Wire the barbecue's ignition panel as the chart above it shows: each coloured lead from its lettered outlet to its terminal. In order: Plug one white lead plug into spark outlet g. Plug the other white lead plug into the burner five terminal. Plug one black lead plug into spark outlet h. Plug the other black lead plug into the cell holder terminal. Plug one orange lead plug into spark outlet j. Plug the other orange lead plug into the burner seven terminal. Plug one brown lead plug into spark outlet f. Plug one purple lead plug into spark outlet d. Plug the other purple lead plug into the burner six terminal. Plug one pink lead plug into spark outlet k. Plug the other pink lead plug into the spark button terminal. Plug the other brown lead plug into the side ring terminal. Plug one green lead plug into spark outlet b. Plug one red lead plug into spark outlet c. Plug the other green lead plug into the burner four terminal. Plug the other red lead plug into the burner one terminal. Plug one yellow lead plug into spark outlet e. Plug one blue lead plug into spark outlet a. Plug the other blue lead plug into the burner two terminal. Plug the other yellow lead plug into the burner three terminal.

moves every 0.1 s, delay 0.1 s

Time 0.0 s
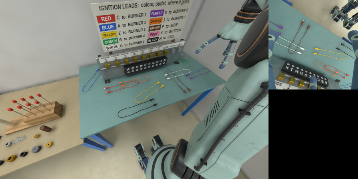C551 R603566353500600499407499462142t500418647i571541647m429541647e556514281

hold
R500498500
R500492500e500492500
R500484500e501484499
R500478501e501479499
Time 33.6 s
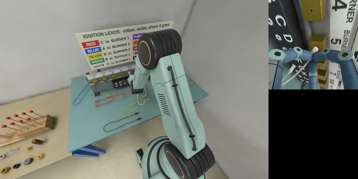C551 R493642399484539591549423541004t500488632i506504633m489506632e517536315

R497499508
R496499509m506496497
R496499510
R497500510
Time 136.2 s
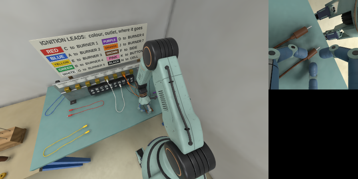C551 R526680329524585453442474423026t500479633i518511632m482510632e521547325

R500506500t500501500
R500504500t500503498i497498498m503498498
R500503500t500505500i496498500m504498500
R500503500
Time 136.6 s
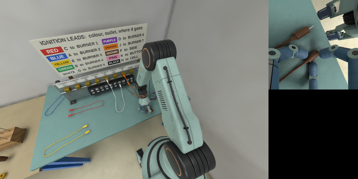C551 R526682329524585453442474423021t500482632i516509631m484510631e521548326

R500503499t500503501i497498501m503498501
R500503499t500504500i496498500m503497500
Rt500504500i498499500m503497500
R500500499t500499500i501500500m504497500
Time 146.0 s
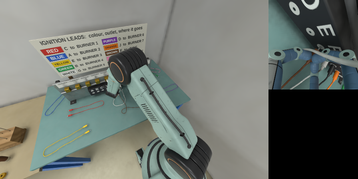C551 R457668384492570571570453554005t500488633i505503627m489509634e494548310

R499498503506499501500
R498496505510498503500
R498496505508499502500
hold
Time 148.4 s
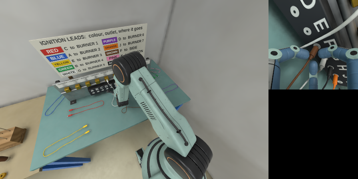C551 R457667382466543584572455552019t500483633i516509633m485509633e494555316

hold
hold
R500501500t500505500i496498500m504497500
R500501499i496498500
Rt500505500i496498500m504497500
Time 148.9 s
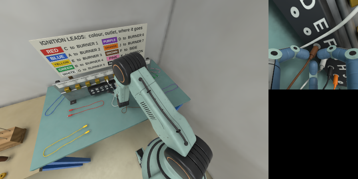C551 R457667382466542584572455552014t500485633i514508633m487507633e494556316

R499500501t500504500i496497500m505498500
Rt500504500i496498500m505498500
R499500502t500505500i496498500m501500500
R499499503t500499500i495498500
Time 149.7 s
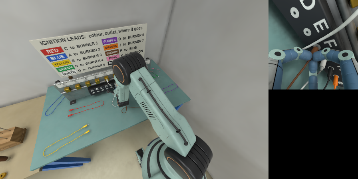C551 R457667383466543584572455552004t500489633i506504632m489506633e494555317

R496500509
R496500510
R496500510
R497499509
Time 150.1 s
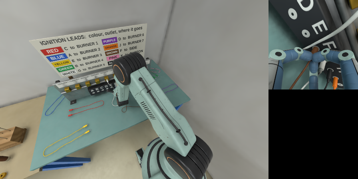C551 R456667385466543584572455552002t500490632i505503630m490507632e494556317

Rt500506498i497498498m508494496
hold
R496499509t500507497i496498497m510494495
Rt500508497i496497497m510493494
R497499507t500506497i497498498m509494495
R499499503t500501499i503501500m503497498
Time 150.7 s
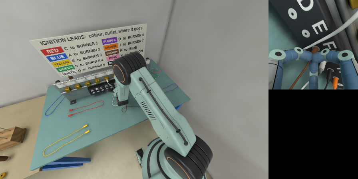C551 R456667385466543584572455552002t500490632i504503630m490507632e494556317

R500499501t500494500i510505502m496501500
R500500500t500491501i512507503m493503500
R501499498t500491501m493504501
R502497495t500496501m493504501
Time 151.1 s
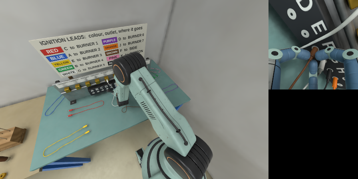C551 R457667384466542584572455552018t500482633i515508632m486508632e494555316

R504492491t500497500i504502500m494504501
R506488486m495503500
R514483482499499497500m498501500
R526480481497498491500m501499500
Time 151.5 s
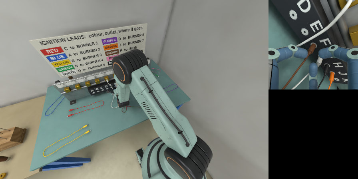C551 R460662378466543583571454553027t500479633i518510633m480512633e496549313

R535479485495497485500
R537483491493495480500
R537486497491492477500
R537487500491490477500
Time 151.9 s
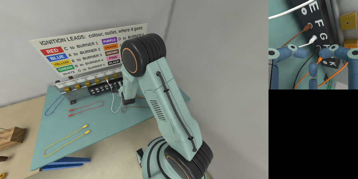C551 R475655373473559576553443563026t500479633i518510633m481511633e509534307

R537488501491490479500
R537490502490490480500
R537491504489489482500
R537491505489487484500
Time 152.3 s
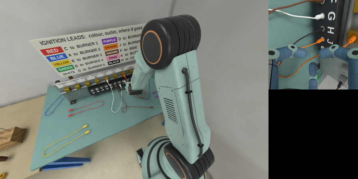C551 R492651374482576563524441577026t500479633i518510633m481510633e521524301

R537492505489487485500
R537493505489486487500
R534495505490487489500
R527497504492490493500
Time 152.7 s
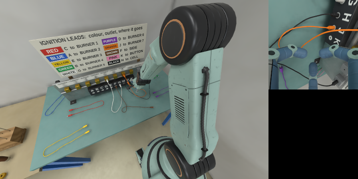C551 R507648375486587547496452588026t500479633i518510633m481510633e530521299

R521498504493491496500
R521499504494491497500
R525499504493488497500
R531498505490484496500
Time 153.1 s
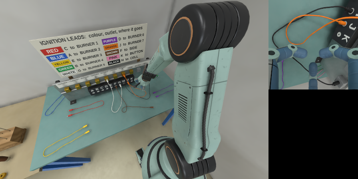C551 R516647376485592535480462590026t500479633i518510633m481510633e535521300

R535498507489482498500
R537500507489482500500
R537502506489481502500
R537504506490480503500
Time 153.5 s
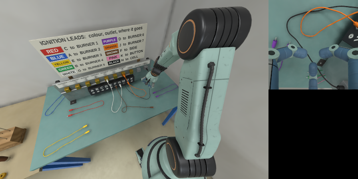C551 R532647378478596514455477586026t500479633i518510633m481510633e543525307

R536507507491479506500
R536510507492479509500
R536515507493479511500
R534520507494480512500
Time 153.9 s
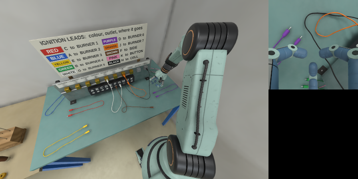C551 R547651381464593493433479571026t500479633i518510633m481510633e555536320

R531530507494483512500
R527542506495488511500
R518542504496494507500
R509535502497498503500
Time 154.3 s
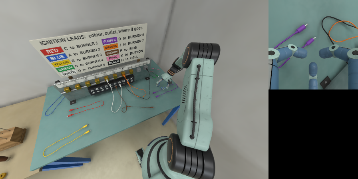C551 R558666382452585478424473559026t500479633i518510633m481510633e566556332

R503522501
hold
hold
hold
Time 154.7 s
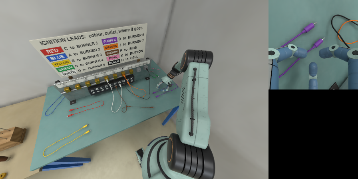C551 R559672383452585477424473559026t500479633i518510633m481510633e567561335

R487506496499498500500
R475512493499496500500
R475515493500495500500
R483515495500496500500
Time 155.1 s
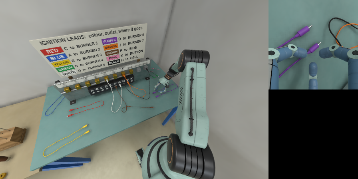C551 R551676381453585475421473556026t500479633i518510633m481510633e563562336

R491514497
R496513499500499500500
R498509500
R499507500t500501500i499500500m501500500
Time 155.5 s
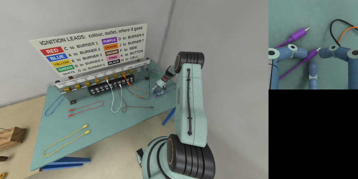C551 R548681380454585473420473554026t500479633i518510633m481510633e562565338

R500504500t500503499i496498498m504498498
R500503500t500505500i496498500m504498500
Ri496498500m504498500
R499503500t500504501i497498501m503498501
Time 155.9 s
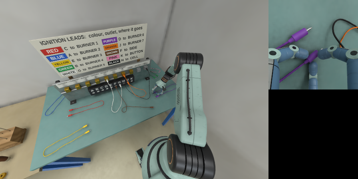C551 R549682380454585473420474554018t500483632i515509632m485509632e562566338

R499503500t500504500i496498500m504498500
Rt500504500i496498500m504497500
R499500500t500499500i499500500m501500500
R499497500500500500500t500501499i496497498m504498497
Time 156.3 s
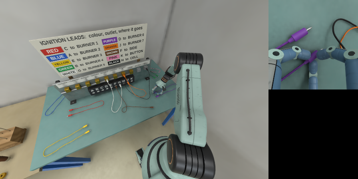C551 R548682380454585473420474554014t500485633i513508633m487507633e562566338

R500493500t500502498i496497497m505497496
R500489500t500504497i495497497
R500486499t500504498i498499499m503497498
R500484500t500504498i498499499m504496497
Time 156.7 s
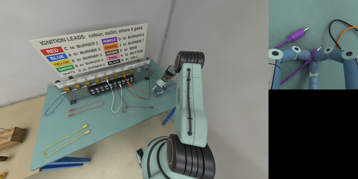C551 R548678379454585473420474554010t500485632i509505630m489508632e561563337

R500482500t500505498i498499499m505495496
R500484500t500505497m506494495
R500490500
hold
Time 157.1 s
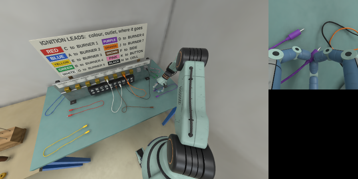C551 R548672380454585473420474554009t500486632i508505629m489508632e561558335

Ri499499500
R500500500
R500498499
R500487497501500500500
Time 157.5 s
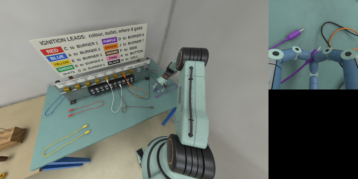C551 R548671379454585473420474554008t500486632i508505629m489508632e561558335

R499474493502501499500m505493495
R494460487502506497500
R488451481503511496500
R480449477504515494500m506492494
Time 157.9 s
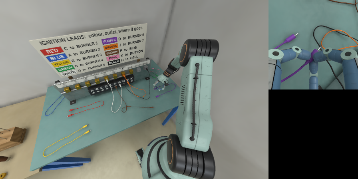C551 R546656374455587481424474560008t500486632i508505629m489508632e557541324

R473453474504518494500t500505496
R467457472505519494500t500506496m507491493
R462462472505520495500t500507495i498499499
R457468471506521496500t500507496i499500500
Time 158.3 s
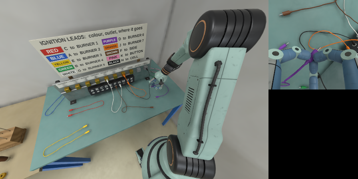C551 R532637364461592500442475578008t500486632i508505629m489507632e547520300

R454473471507520498500t500507495i498499500m507490492
R451478471507519501500t500506496i501501502m505492494
R449483473506519503500i500500501m506491493
R448488475506518505500t500507495i500499500m507491492
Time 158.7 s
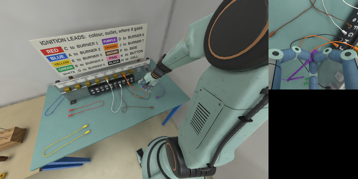C551 R511627352466591521467467589009t500486632i508505630m488507632e540510276

R446492476505517506500t500508495i498498500m508490492
R444498478504516508500
R444502480502516509500i499499500
R443507484501517510500
